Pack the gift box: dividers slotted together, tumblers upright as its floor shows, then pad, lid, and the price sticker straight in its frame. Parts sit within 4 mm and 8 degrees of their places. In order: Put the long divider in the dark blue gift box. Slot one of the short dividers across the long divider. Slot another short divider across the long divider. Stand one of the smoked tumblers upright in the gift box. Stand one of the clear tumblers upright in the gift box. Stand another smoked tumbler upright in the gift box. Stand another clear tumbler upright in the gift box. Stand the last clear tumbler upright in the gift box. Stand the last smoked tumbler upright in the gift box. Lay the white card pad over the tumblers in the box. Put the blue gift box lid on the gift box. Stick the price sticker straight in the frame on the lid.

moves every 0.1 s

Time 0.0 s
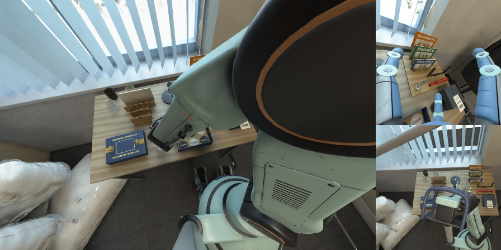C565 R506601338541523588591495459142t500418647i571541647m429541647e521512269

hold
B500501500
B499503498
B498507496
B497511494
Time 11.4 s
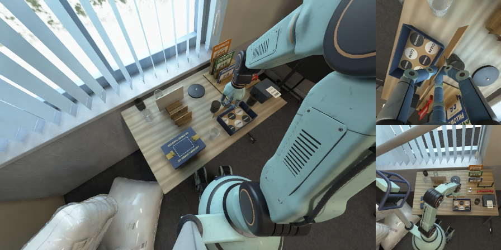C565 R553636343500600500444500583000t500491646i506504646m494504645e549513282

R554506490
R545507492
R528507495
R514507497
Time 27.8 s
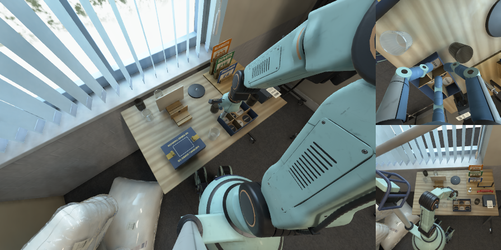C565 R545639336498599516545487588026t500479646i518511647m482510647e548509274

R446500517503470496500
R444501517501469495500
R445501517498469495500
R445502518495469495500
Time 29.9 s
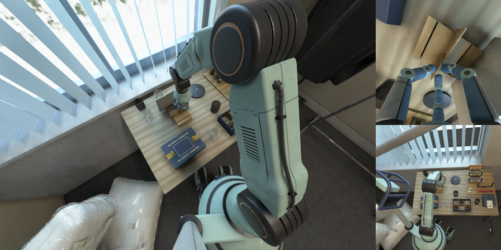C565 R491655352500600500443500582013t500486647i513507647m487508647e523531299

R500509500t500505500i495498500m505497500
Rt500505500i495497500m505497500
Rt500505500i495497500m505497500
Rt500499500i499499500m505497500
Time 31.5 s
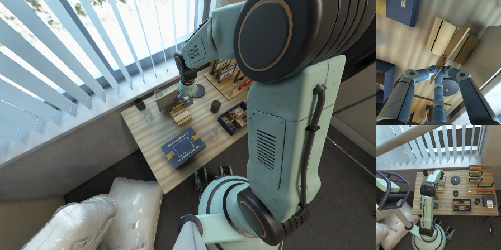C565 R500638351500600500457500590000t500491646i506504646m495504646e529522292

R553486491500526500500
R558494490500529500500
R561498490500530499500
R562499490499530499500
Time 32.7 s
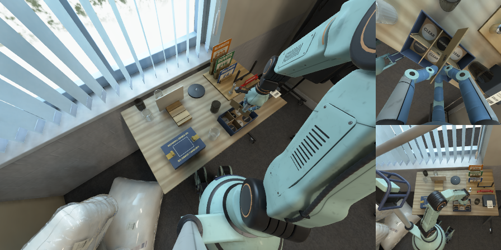C565 R575638338499600500574501567000t500491646i506504646m495504646e557513282

R528507496500513499500
R513507498500506499500
R504504500
hold
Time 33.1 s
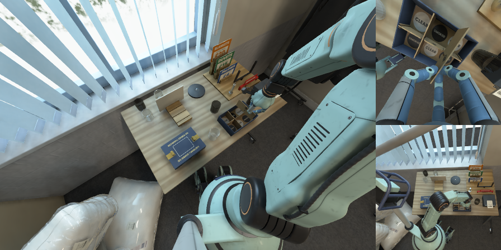C565 R583641337499600500583500556000t500491646i506504646m495504646e561514284

R500500500500500499500
hold
hold
R500503499503500502500
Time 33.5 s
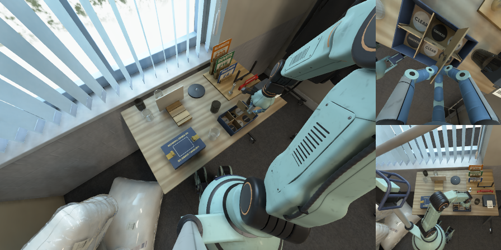C565 R583641337500600500583500556000t500491646i506504646m495504646e560514284

R501506498506500504500
R502505497507500504500
R502503498505500503500
R501504499
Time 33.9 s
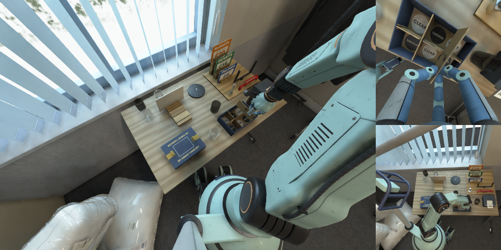C565 R583643336495599509583499556000t500491646i506504646m495504646e562513282

R500505500
R500504500
R501502499
R501501498
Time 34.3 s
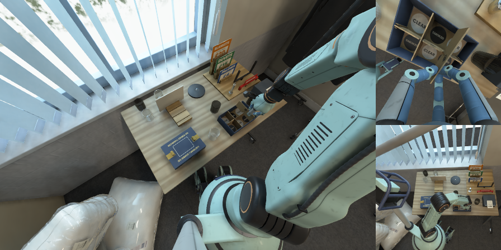C565 R584645336494599509583500556000t500491646i506504646m495504646e562514283

R501501498
R501501500499500499500
R500502501498500498500
R499504502496500497500
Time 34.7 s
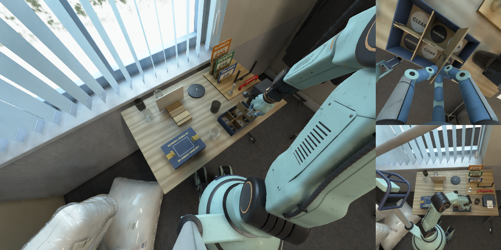C565 R584646336496600507583499556000t500491646i506504646m495504646e562514284

R498506502496500497500
R498509502497500498500
R499512501
R500514501499499500500
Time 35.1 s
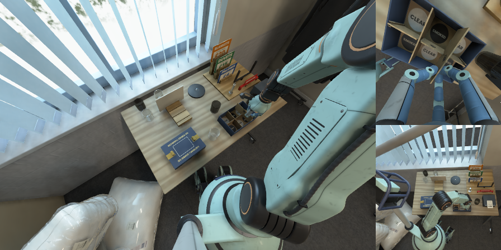C565 R583650337499600503583499556000t500491646i506504646m495504646e562517288

R500516501500498500500
R500516501
R500515500500499500500
R501511500
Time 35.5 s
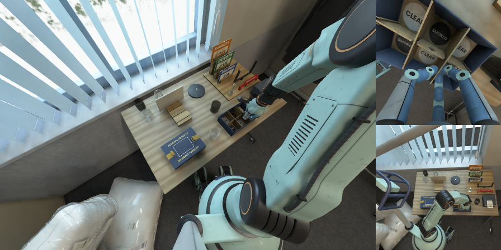C565 R583656337499600502581500558000t500491646i506504646m495504646e564521293

R501507500
R500503500
hold
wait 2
Rt500507497i491495495m508495495
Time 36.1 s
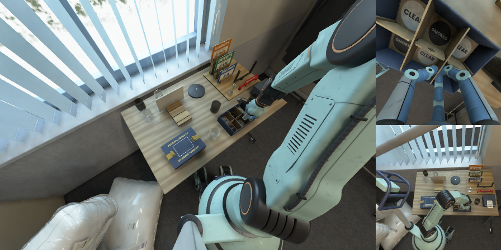C565 R583658337499600503581499558000t500491646i506504646m495504646e565522294

Rt500499500i499500500m501500500
Rt500498500i502501500m498501500
Rt500496500i504502500m497502500
Rt500494500i506503500m494503500
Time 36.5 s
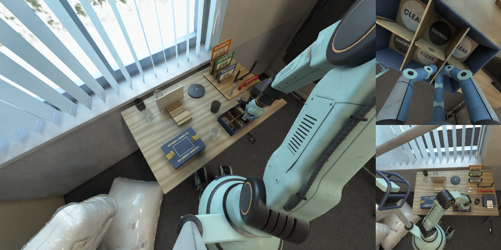C565 R583658337499600503581499558005t500487647i508506646m493506646e565522294

Rt500494500m494503500
Rt500497500i506502501m492503501
Ri507502501m491503501
R501497500t500501500i508502502m490503502
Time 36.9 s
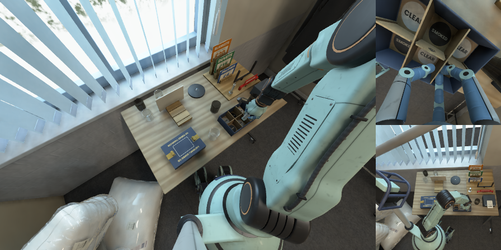C565 R583657337499600503581499558011t500483647i509507645m491507644e565522294

R501490501i509502502m489503503
R501484501i507501502m490502503
R500480500i501500500m499500501
R500483499i498499500m503499500
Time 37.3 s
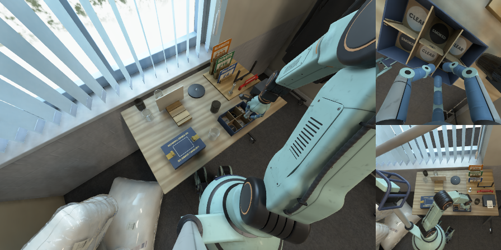C565 R584650337499600503581499558021t500484647i517509647m482509647e563518290

R500488500m505499499
R500493501i498500500
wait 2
Ri499500500
hold
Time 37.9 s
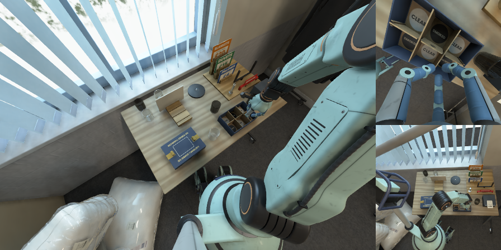C565 R584648337499600503581499558017t500484647i514508647m486509646e562517287

R498494500t500488500i510506500m490506500
R496483501502499499500t500478500i521512500m479512500
R486478506506495498500t500468500i528516500m472516500
R469481513512490497500
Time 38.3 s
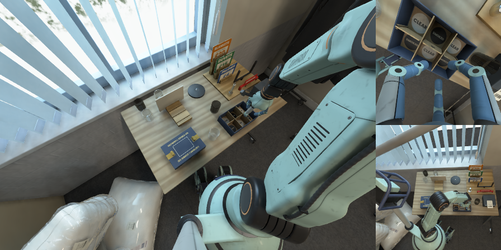C565 R581642338500600507579496561056t500463647i531518647m469518647e559513282

R456488519514485496500
R450495522511483496500
R447499524503482497500
R446502525494482498500
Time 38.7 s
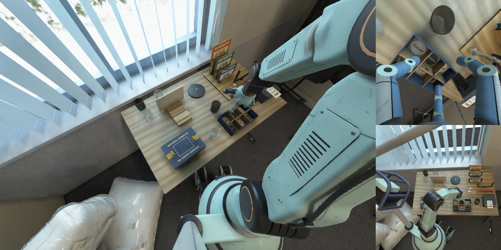C565 R560638348502598521562482576083t500450647i543525647m457525646e552511280

R450504524488483499500
R458505521486486500500
R470505515488490501500
R484506508493495501500
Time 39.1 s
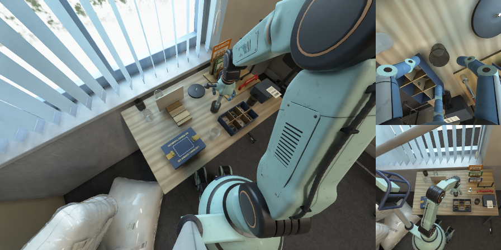C565 R543640355501600505546495589084t500450647i543525647m457525646e546519291

R495505503497498501500
R499503500
R500501500
hold
hold
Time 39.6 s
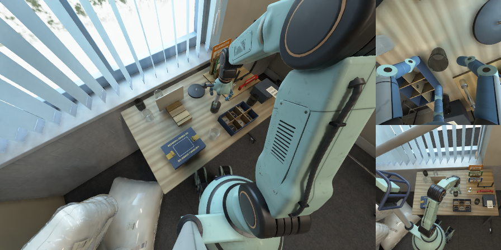C565 R540642357500600500543500590084t500450647i543525647m457525646e545520294

hold
R501508500t500505500i496497500m504497500
R502517500
R501521500t500505500m504497500
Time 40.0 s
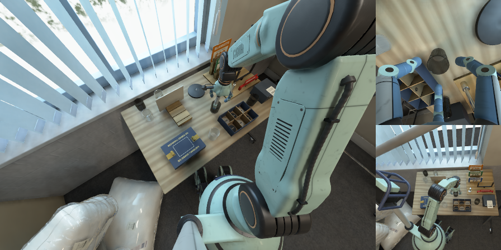C565 R540647357500600500543500590076t500454647i540523647m460523646e545522296

R501519500t500505500i496498500m504498500
R500515499t500505500i495498500m504498500
R500510499t500505500i495498500m504498500
R500505500t500505500i495497500m504498500
